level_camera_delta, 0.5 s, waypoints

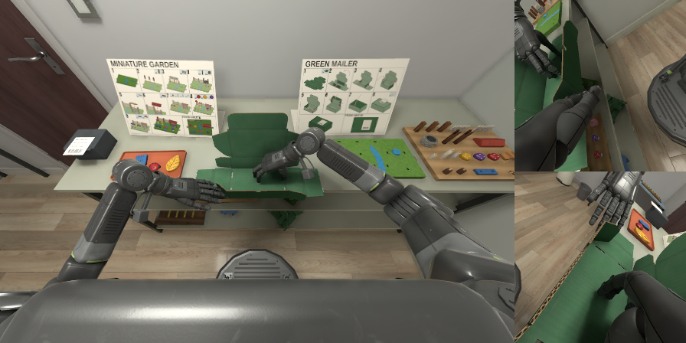R 53 566 340, -1 100 1, -100 -1 -1, 82, tips 15 -1 124, 23 94 126, 6 98 125, -10 41 65, -21 39 58. L -225 563 228, -12 99 -3, -96 -13 -23, 29, tips 55 -104 74, 27 -141 100, 4 -154 102, -16 -144 98, -40 -123 85. Base. Head 0 55. Camera 1382, 0 84 55, 100 0 0

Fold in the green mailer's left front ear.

R503514497499501497499t501500500i500502500m500498501r500500500l500500500 L519479568498522511501t501500500i500497496m500501500r498498499l499500500 B500500500
